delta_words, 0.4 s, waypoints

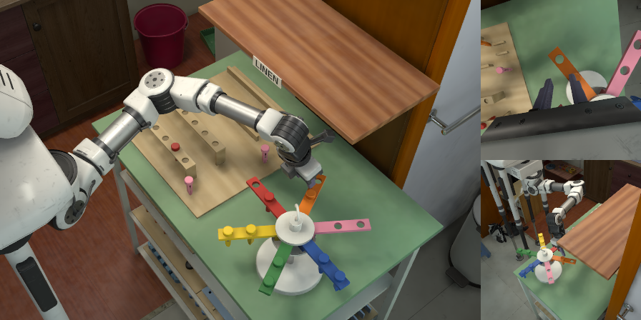R 172 1191 920, 25 95 19, 61 0 -79, 32. Camera 1411, 1 77 63, 100 -1 0

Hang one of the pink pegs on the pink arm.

R left 53 down 37 away 94 tipaway 0 open 8
